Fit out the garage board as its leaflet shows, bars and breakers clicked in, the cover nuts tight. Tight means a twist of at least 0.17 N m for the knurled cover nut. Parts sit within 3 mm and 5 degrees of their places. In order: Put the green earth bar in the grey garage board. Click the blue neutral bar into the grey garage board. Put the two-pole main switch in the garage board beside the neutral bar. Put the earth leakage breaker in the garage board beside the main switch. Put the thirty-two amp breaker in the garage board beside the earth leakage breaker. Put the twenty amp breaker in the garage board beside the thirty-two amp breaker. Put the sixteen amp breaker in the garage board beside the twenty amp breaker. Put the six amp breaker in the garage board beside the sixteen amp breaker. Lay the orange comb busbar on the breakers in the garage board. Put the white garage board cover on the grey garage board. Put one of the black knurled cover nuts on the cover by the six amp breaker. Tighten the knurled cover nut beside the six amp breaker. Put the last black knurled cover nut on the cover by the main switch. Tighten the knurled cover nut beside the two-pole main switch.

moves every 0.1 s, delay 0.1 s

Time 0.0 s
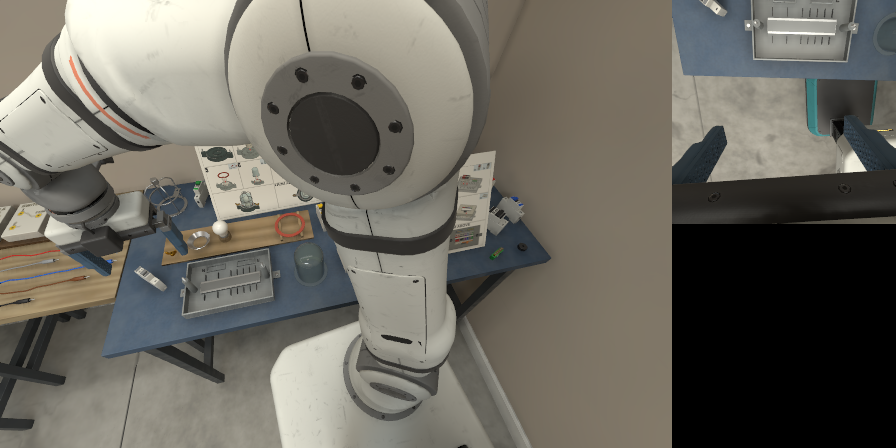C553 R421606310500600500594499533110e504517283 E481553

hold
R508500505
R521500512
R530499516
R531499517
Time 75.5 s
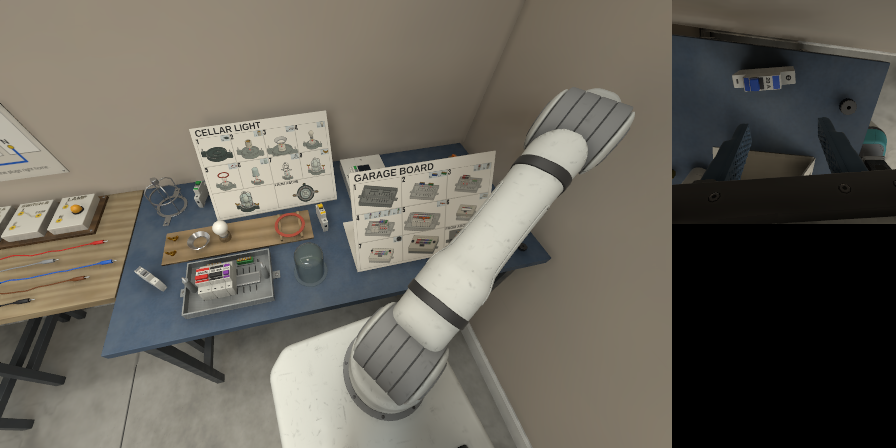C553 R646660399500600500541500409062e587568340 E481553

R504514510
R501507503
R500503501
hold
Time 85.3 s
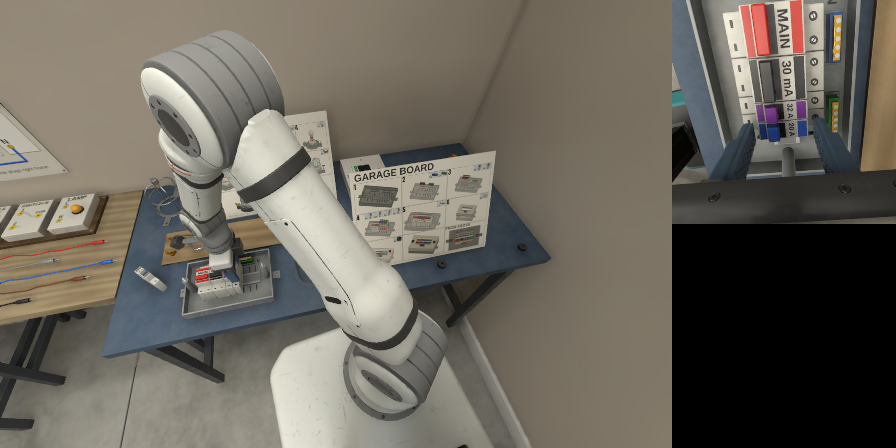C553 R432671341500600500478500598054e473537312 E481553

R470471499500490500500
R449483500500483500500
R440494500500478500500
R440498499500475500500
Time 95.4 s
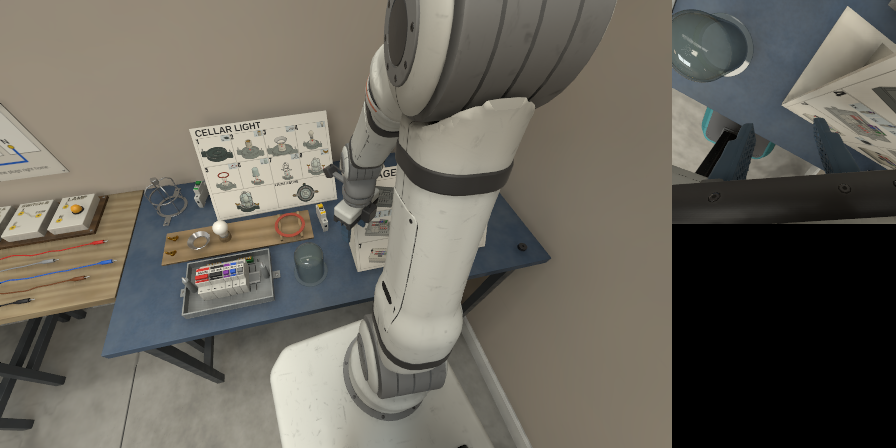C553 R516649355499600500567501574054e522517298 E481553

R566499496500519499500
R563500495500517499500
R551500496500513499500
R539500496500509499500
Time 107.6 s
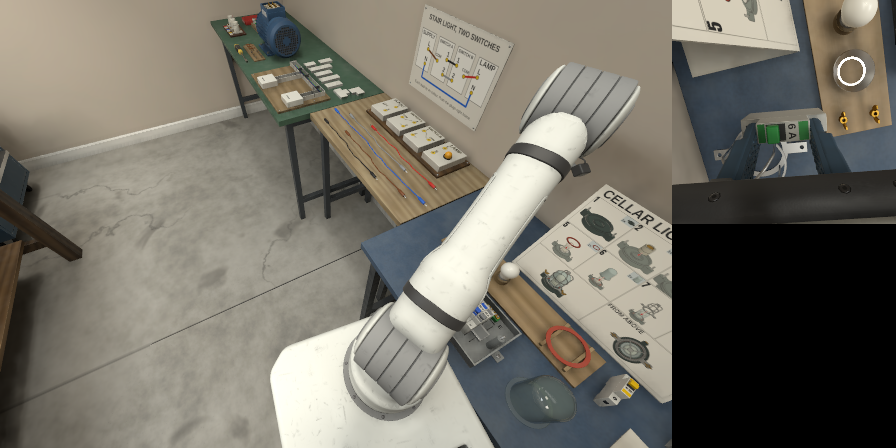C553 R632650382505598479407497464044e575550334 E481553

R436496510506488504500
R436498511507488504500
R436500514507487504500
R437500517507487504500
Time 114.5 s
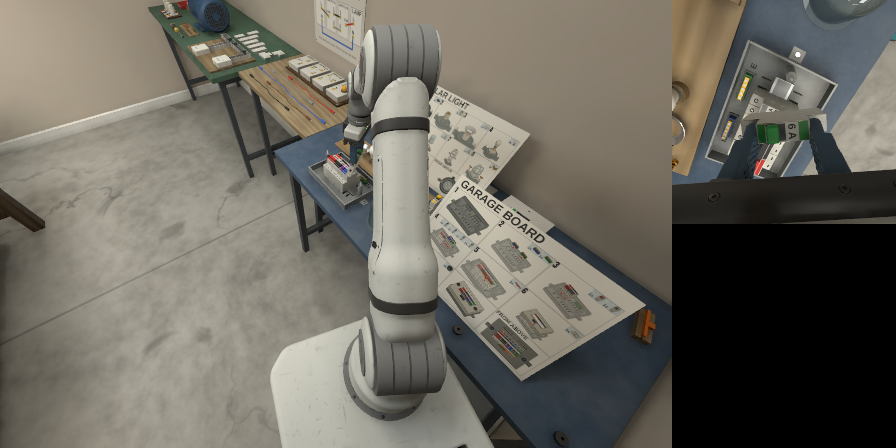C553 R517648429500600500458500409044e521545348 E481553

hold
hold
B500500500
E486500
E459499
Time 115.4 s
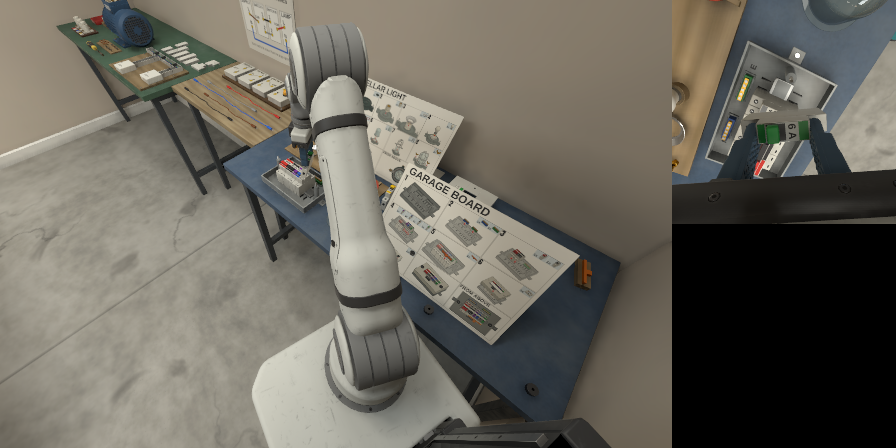C552 R452649424500600500490500400044e482545349 E462552

E396497
E429498
hold
hold
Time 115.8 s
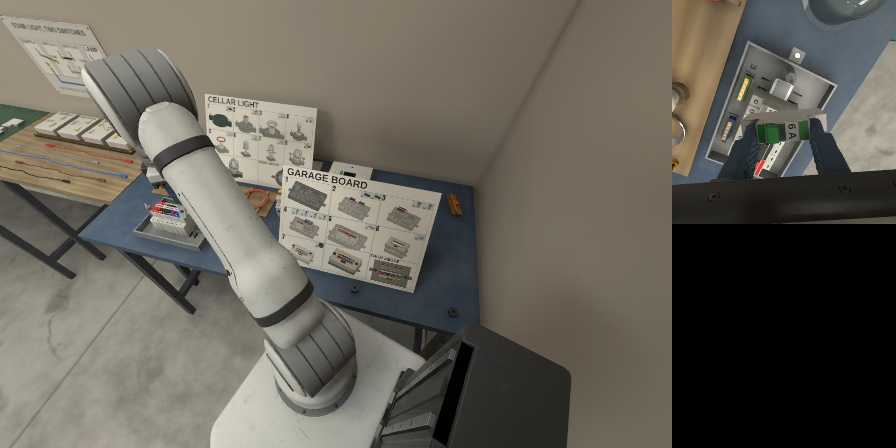C552 R378649387500600500532500405044e436545331 E438551

hold
hold
hold
hold
R500499500500499500500
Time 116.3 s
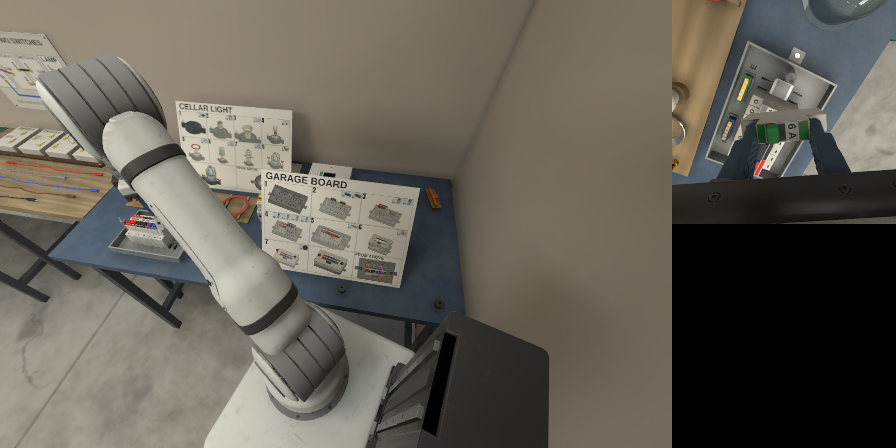C552 R373649383500600500535500406044e433545329 E436551

R501500500500495500500
R501500500500490500500
R501501500500480500500
R501501500500471500500
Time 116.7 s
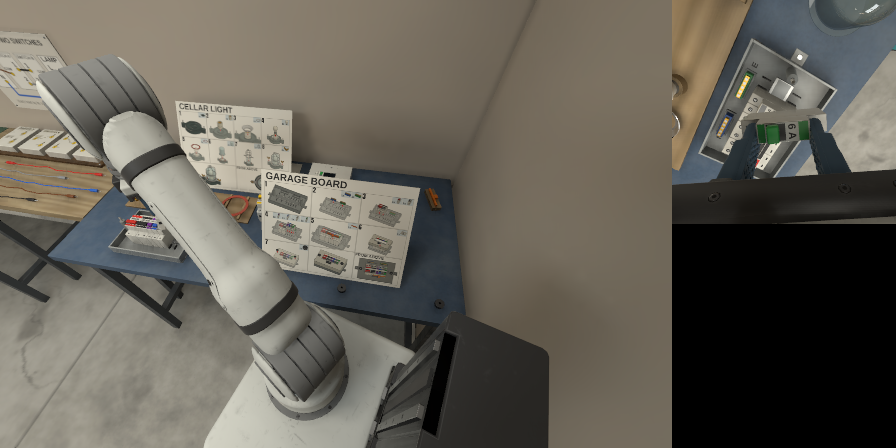C552 R373649383500600500545500411044e433545329 E436551

R501502500501463501500
R501502500501458501500
R500501500501456502500
R499501501502456503500
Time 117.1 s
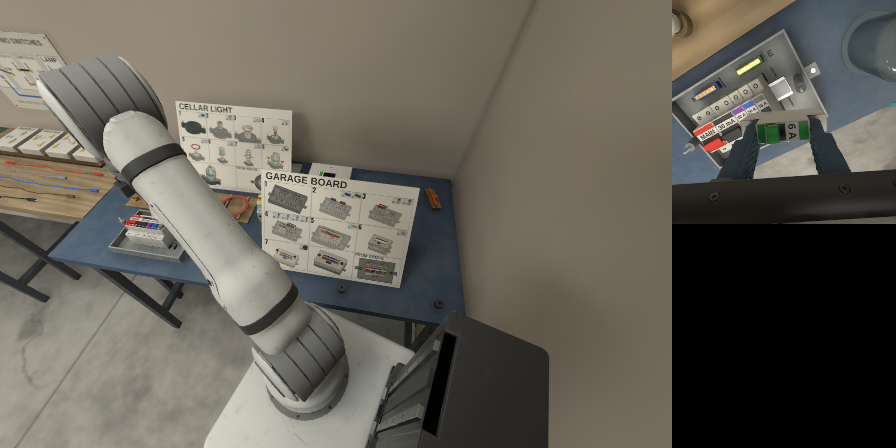C552 R373650383499600500587501450044e433545329 E436551

R500501501503456504500
R500501500503456504500
R499501500504456504500
R499502500505456504500
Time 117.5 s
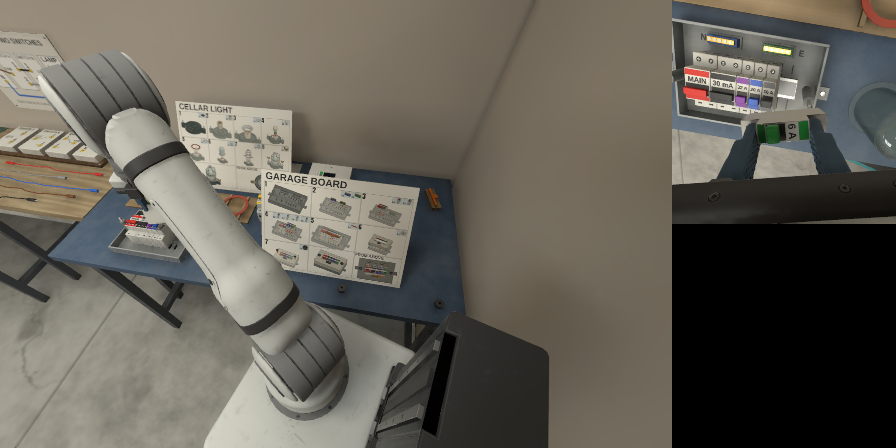C552 R373651383491600501597508523044e435544329 E436551

R499502500506456505500
R499501501507457505500
R499501500508457504500
R499501500509458504500
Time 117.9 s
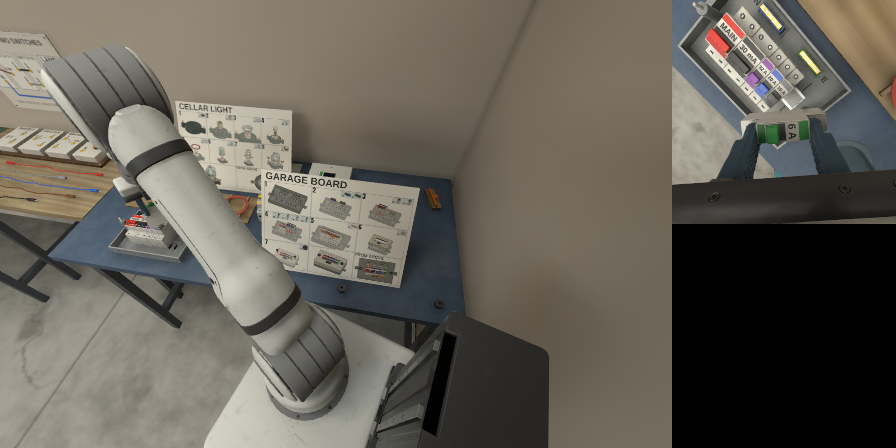C552 R372652383484599503568509573044e437543329 E436551

R499501500509464504500
R500501501507472503500
R500503500505481501500
R500504500503489500500
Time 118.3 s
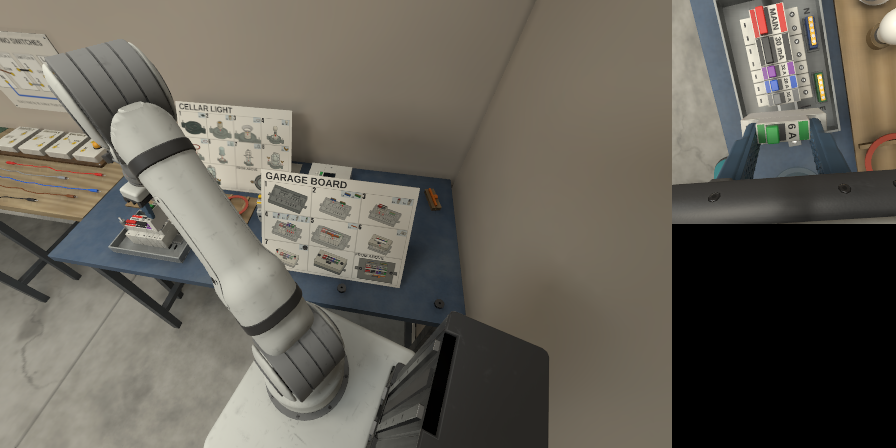C552 R372653384477597504522501597044e438541328 E436551

R500503500501495500500
hold
hold
hold
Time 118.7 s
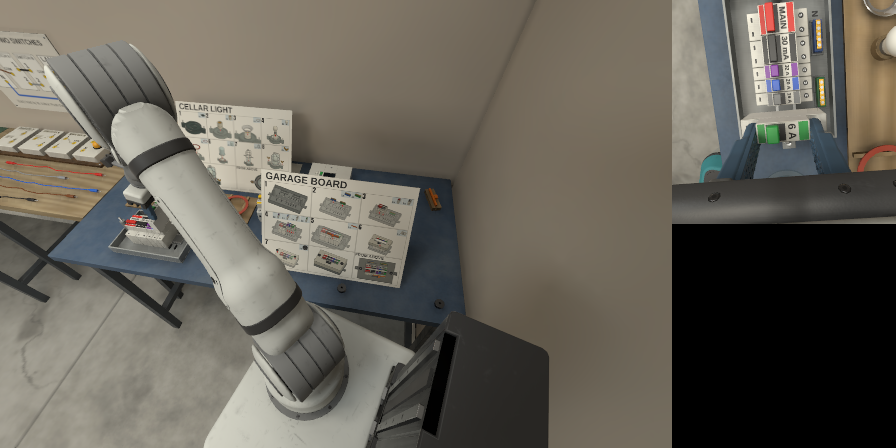C552 R372654384477597504518500598044e438542329 E436551

hold
R500506500
R499514500
R499525500
R499533500
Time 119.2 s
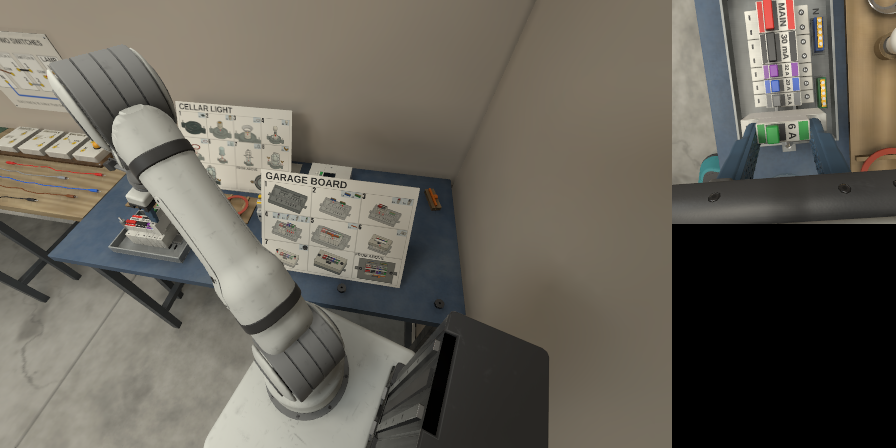C552 R372660384477597504518500598044e436545331 E436551

R500533500
R500528500
R500520500
R500514500
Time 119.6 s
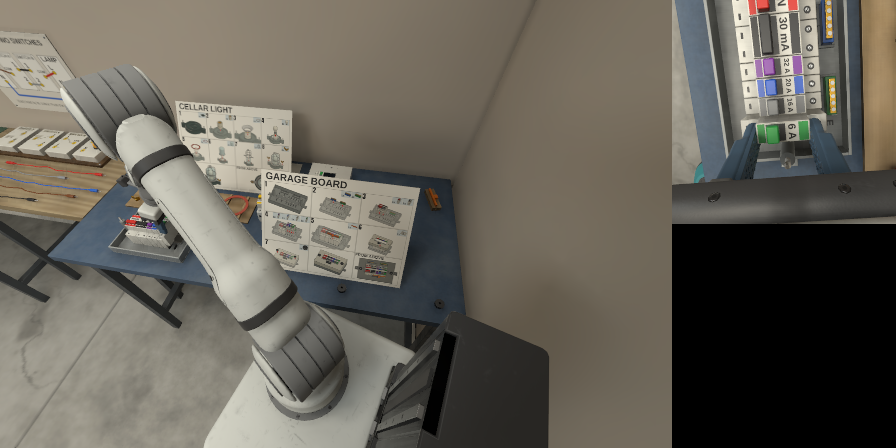C552 R371673384477597504518500598044e432551335 E436551

R500511499
R500509499
R500510500
R501512500
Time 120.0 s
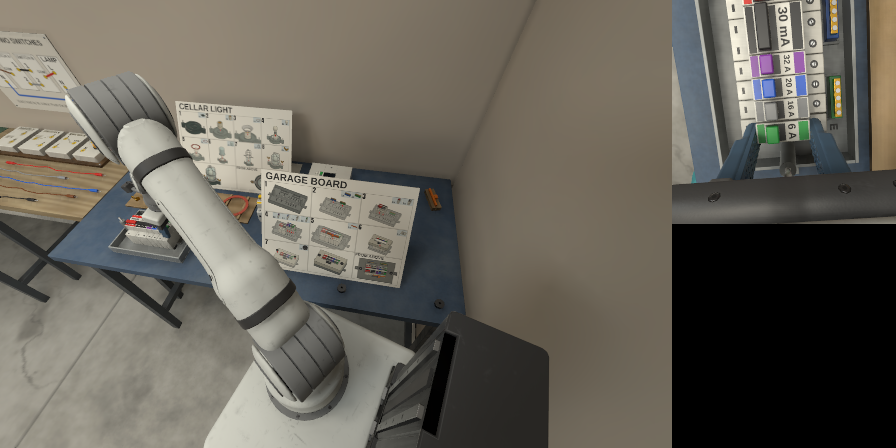C552 R371676384477597504518500598044e430553336 E436551

R500516500
R500519500
R501520499
hold
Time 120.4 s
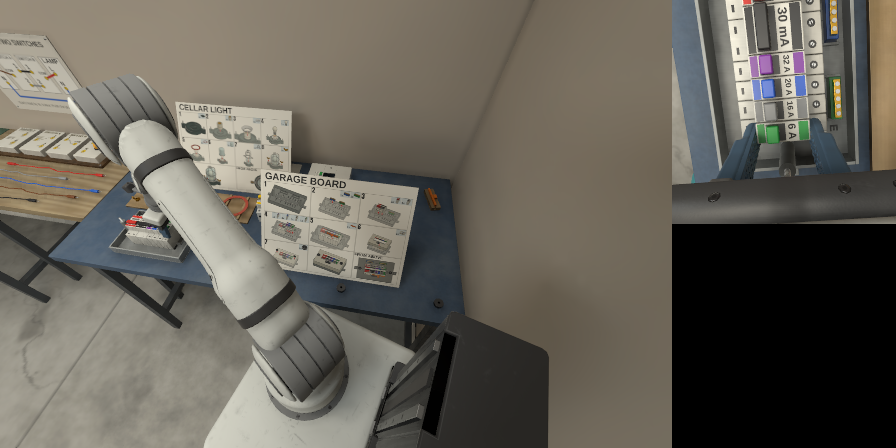C551 R370676385475597504518500598044e429554337 E436551

hold
R501509499
R501500499
R501497499
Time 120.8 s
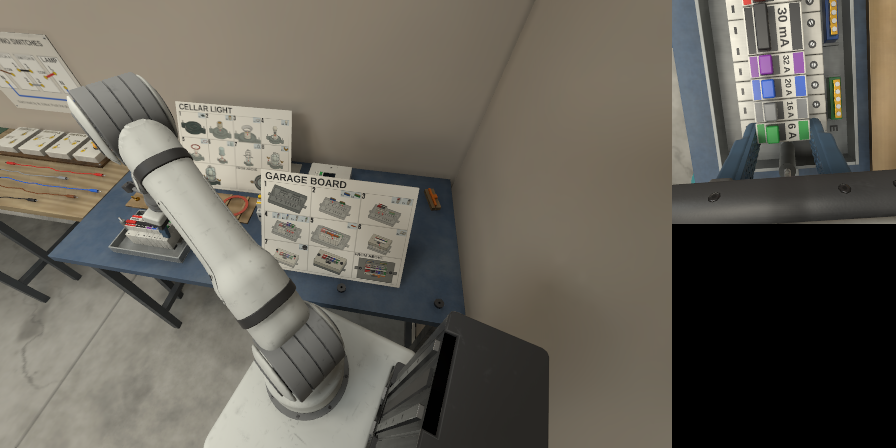C552 R371676384476597504518500598044e431553336 E436551

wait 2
R501498499
R501499499500500499510
hold
R501500499
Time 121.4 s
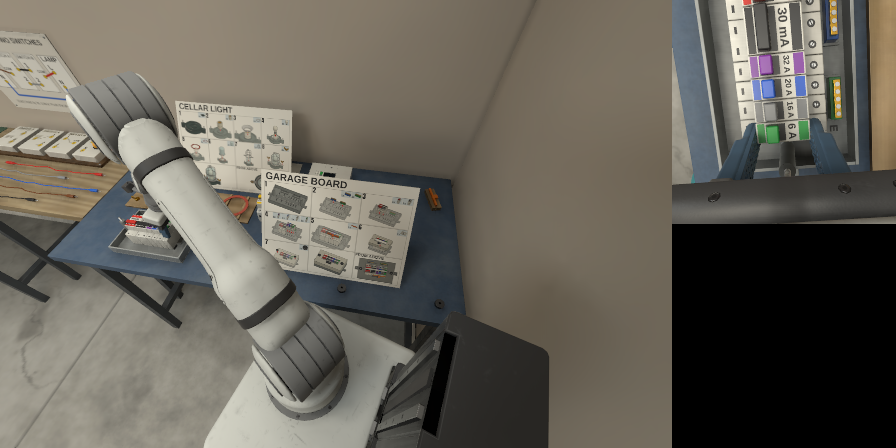C552 R371676384476597504518500598044e431553336 E436551

hold
hold
hold
R500493500
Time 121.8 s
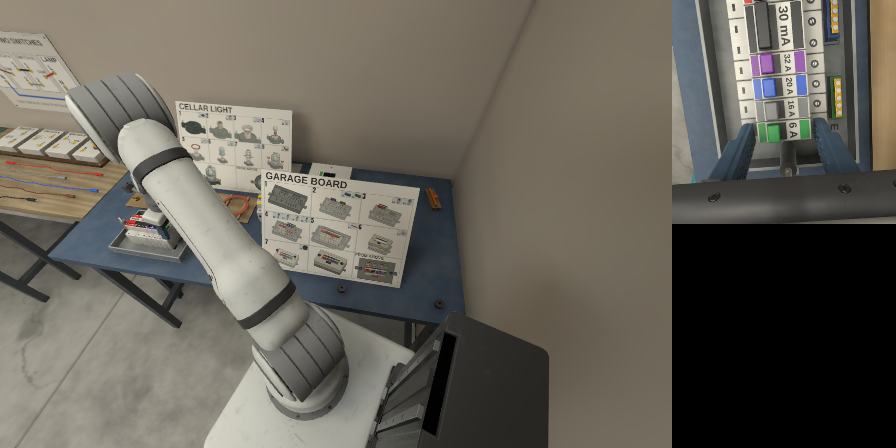C552 R371676384476597504518500598054e431553336 E436551

R502485501
R510476504499504500500
R521470508497509500500
R536473514496516501500
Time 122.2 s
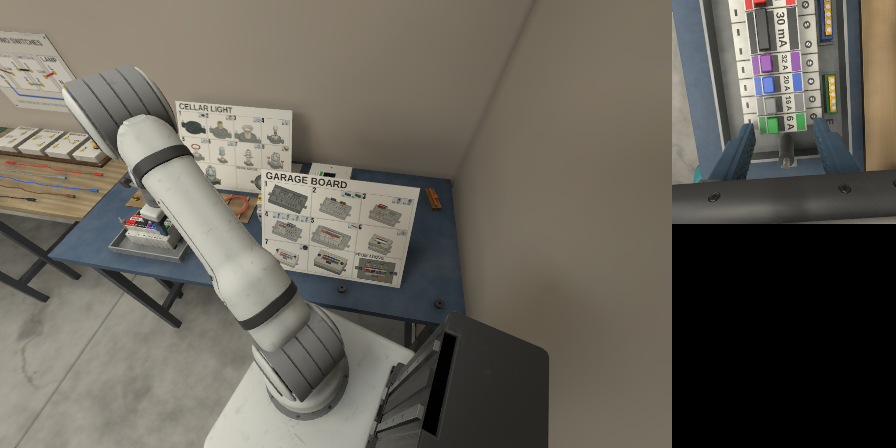C552 R373670384477597504520500598054e434549334 E436551

R549479518495521501540
R554482521494523500540
R555483522494522499540
R555484522495522496540
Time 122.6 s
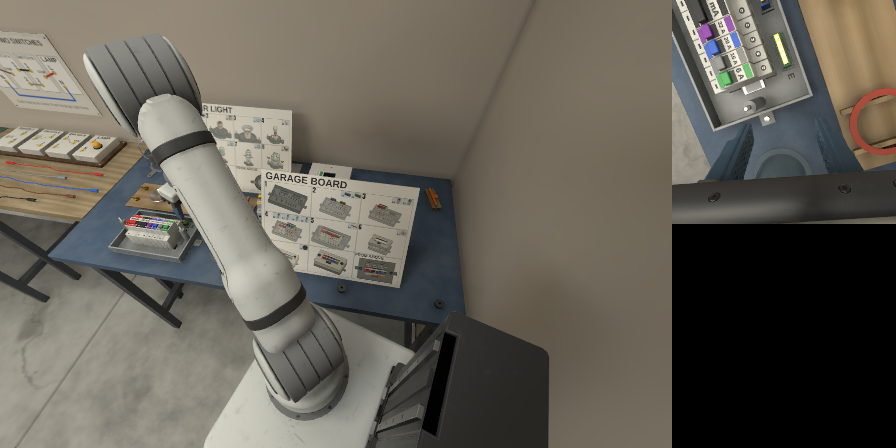C552 R392660392477597504547508588062e446541334 E436551

R556483522495522494500
R556483521495521493500
R557483521495520492500
R558484521496519492500
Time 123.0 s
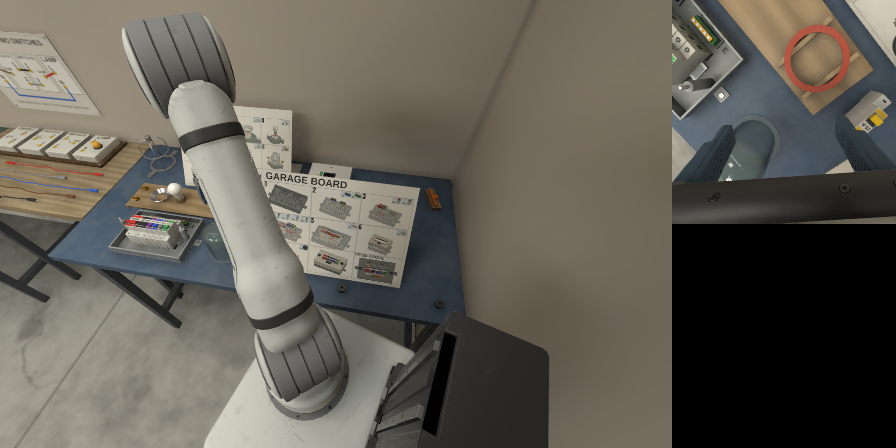C552 R420652402486599502576509564102e461536336 E436551

R558486521497519492500
R559489520498519493500
R560493519498519494500
R561497518499519496500
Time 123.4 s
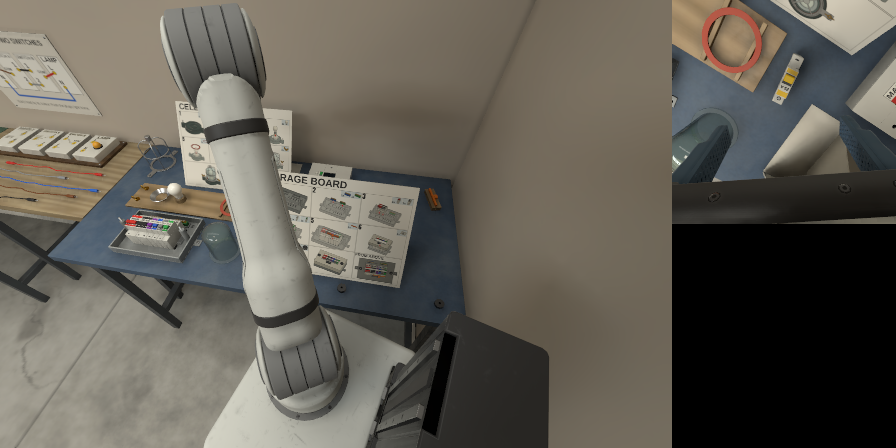C552 R442647410496600501591504542102e468535338 E436551

R561500516500518498500
R561503515500518499500
R562505514500518499500
R562508512500518499500
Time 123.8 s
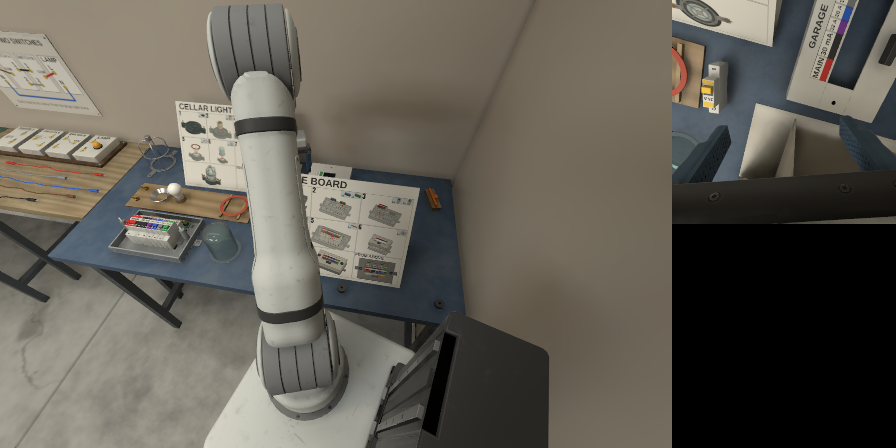C552 R472647418499600500599501511102e482537343 E436551

R561509510500518499500
R561510508500518499500
R561511507500519500500
R561513505500520500500
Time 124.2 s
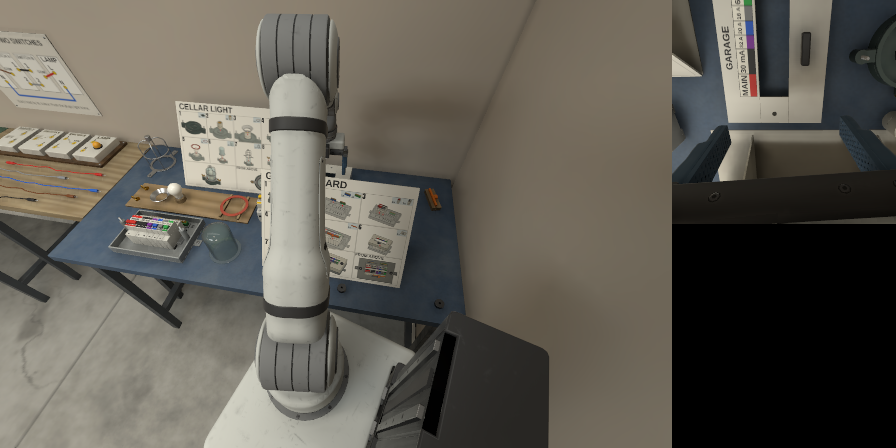C552 R496650422500600500599500487102e491539346 E436551

R560513505500521499500
R560514504500521499500
R560514504500522500500
R559515504500522500500
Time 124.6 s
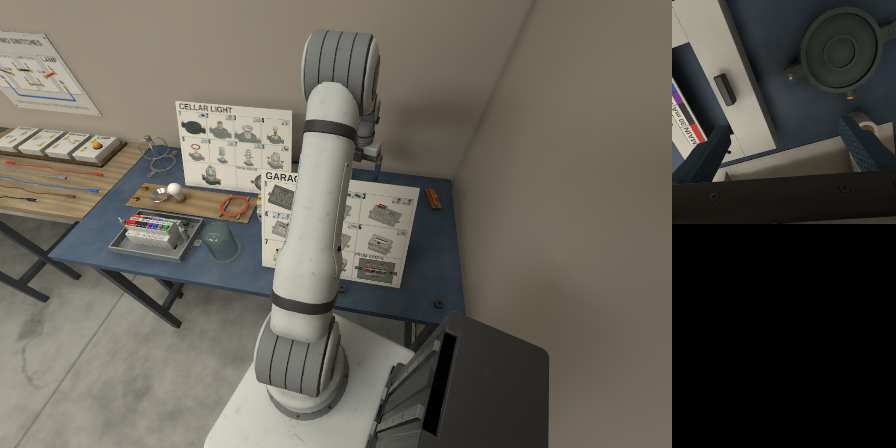C552 R526657424500600500588500453102e508547351 E436551

R558515504500523499500
R558515504500524499500
R558514504501525499500
R558514503501526500500
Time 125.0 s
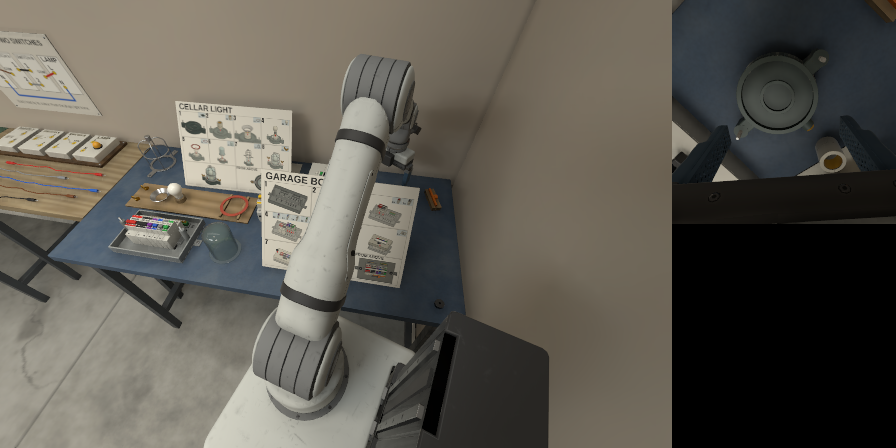C552 R551663426500600499566500425102e521558355 E436551

R557512504500526500500
R556511504500526499500
R554511503500526499500
R546512502500523500500
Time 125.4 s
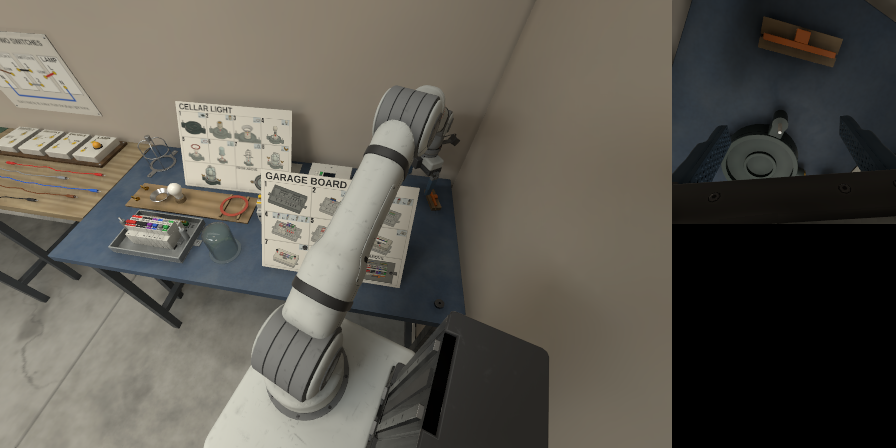C552 R576669428500600500531500405102e535572357 E436551

R535514502500518500500
R520514502500511499500
R508512501
R502507500501501500500
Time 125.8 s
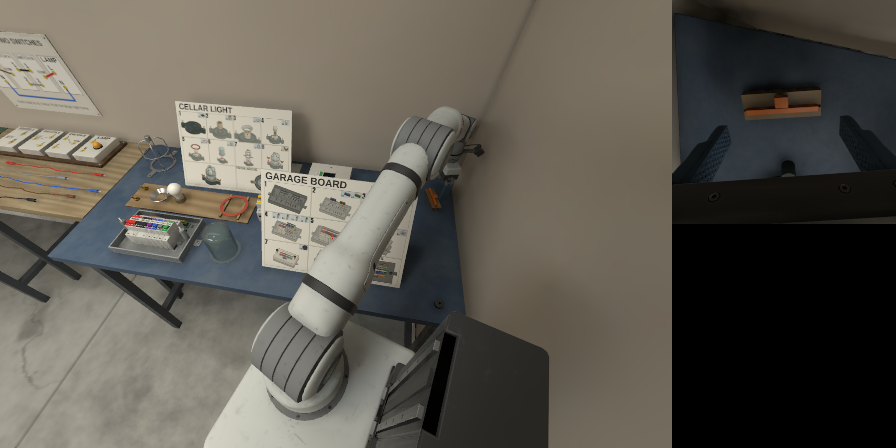C552 R589674429500600499508499400102e540582358 E436551

R500502500
hold
hold
hold
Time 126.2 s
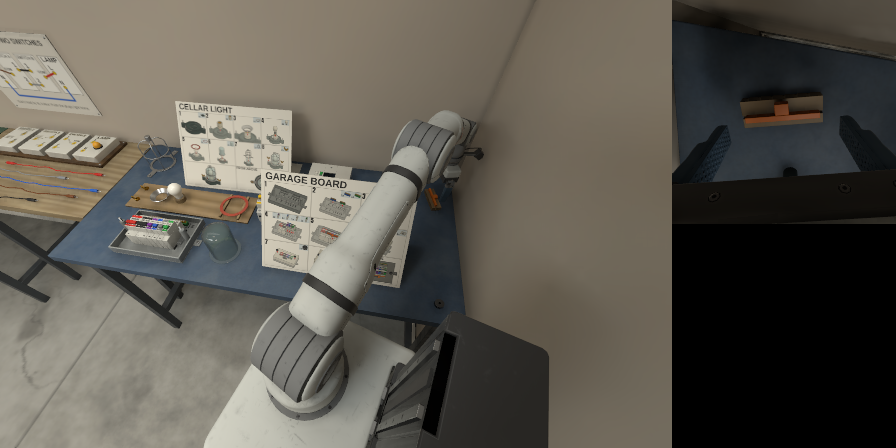C552 R590675429500600500508500400102e541582358 E436551

hold
R500505500
R499511501
R499518501
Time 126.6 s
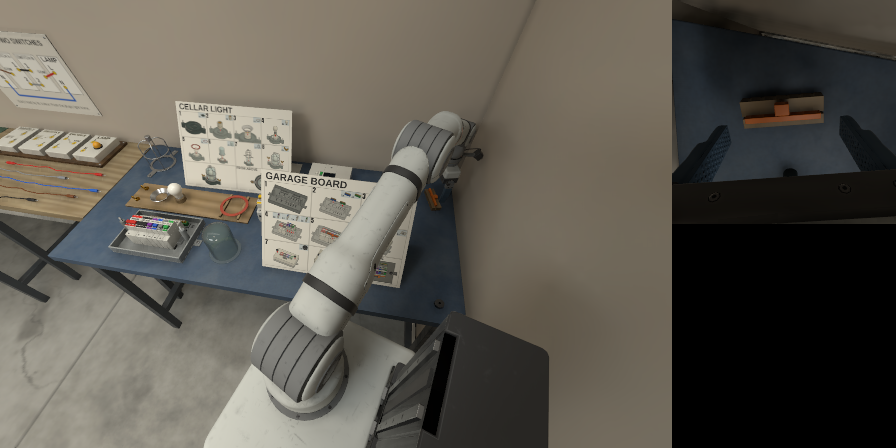C552 R590677429500600500508500400102e541583358 E436551

R499521501
R500519501
R500514500500500500472
R500507500
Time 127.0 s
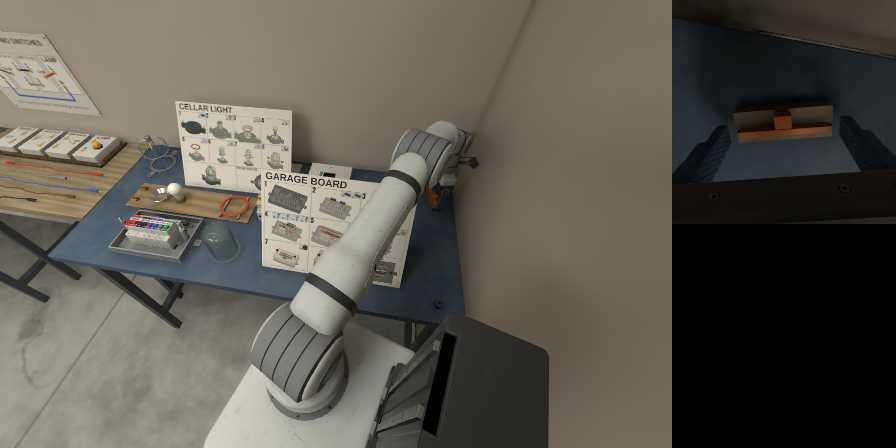C552 R589686429499600500508500400102e542589360 E436551

hold
hold
hold
hold
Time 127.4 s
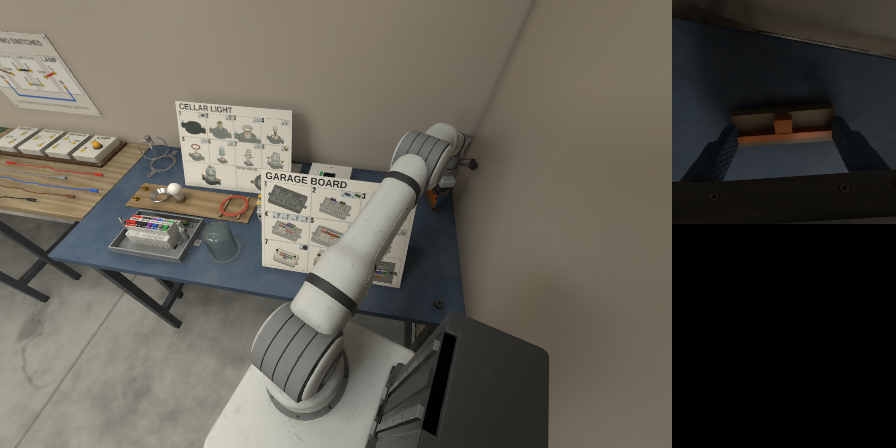C552 R589686429499600500508500400085e542589360 E436551

hold
hold
R500493500
R499484500
R491472500500496499500
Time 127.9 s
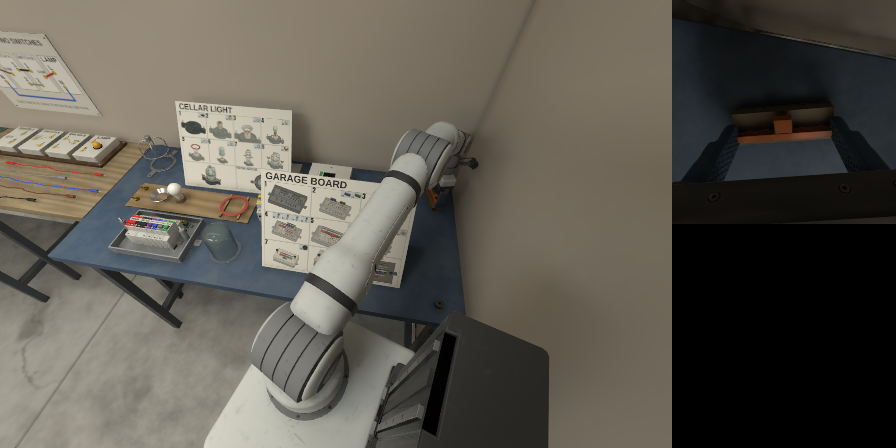C552 R589684429500600500508500400085e541588360 E436551

R481464500500491499500
R467461499500484500500
R456464499499479501500
R448469499499476500500
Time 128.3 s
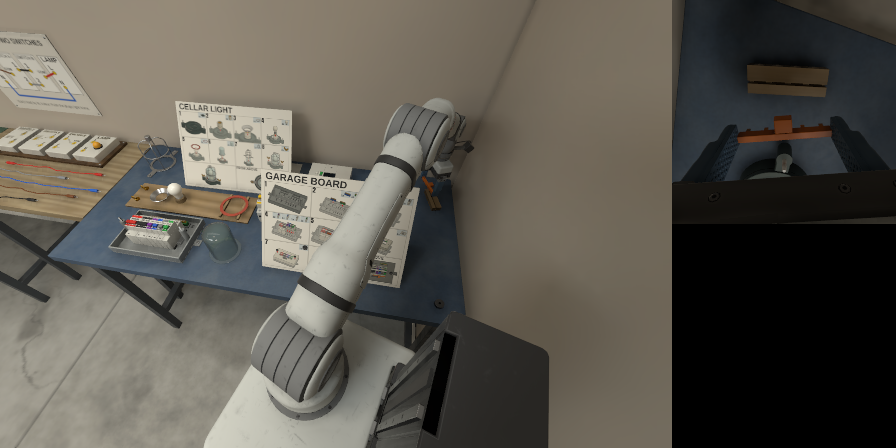C552 R579669429500600501526500403085e536574358 E436551

R445474499500474500500
R444478498500473501500
R444482498499473501500
R443487498499473500500
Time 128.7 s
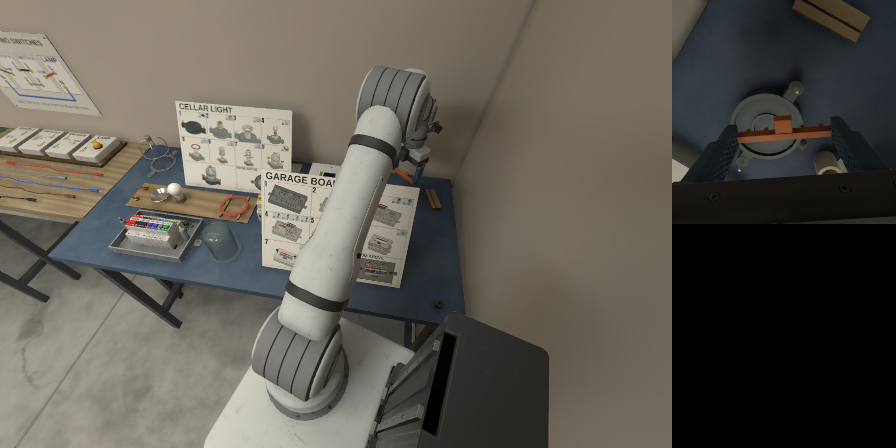C552 R555659428500600500561500421085e522558354 E436551

R442490498500472500500
R442492498500472500500
R443494498500472501500
R443496499500471501500
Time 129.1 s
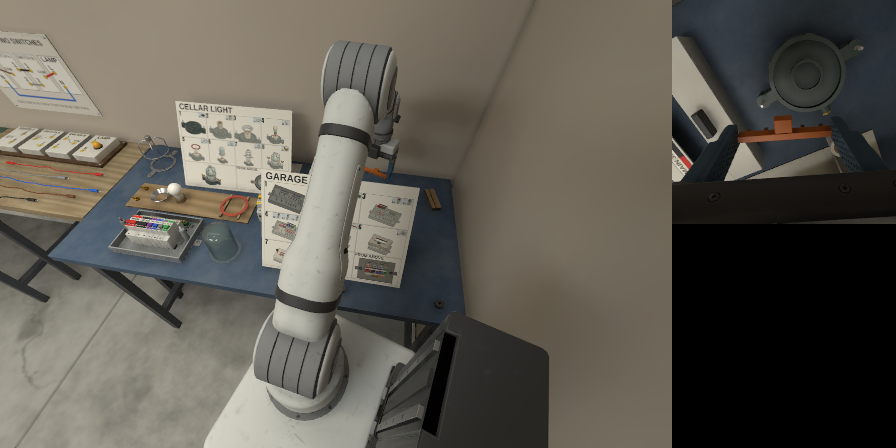C552 R526654427500600500591500458085e506547351 E436551

R443497499500471500500
R442497499500471500500
R442497498500471501500
R443496498500471501500
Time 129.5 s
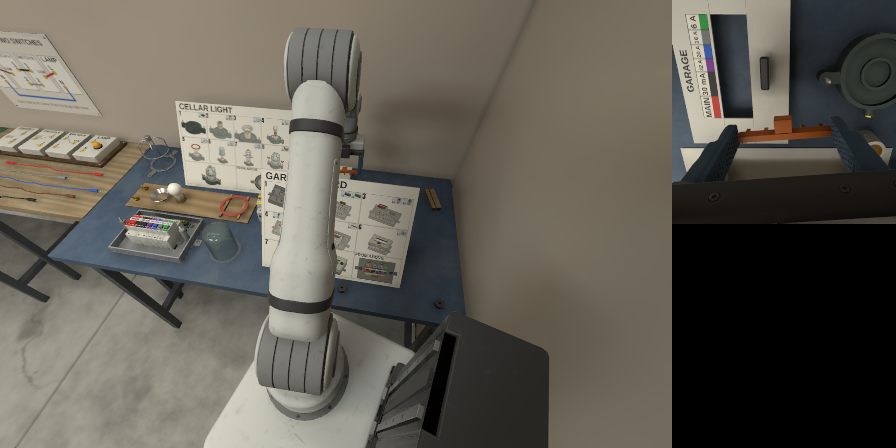C552 R501653426500600500600500502085e493543350 E436551

R444497497500470500500
R444497497500470500500
R444497496500470500500
R444497495500470500500
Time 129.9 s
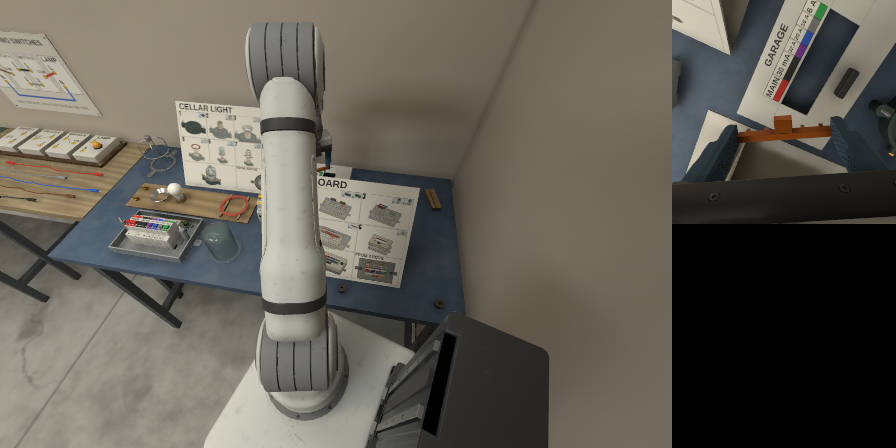C552 R479652425500600500591500541085e485542349 E436551

R444497493500470501500
R445498491500469501500
R446499489500469500500
R446500487500469500500
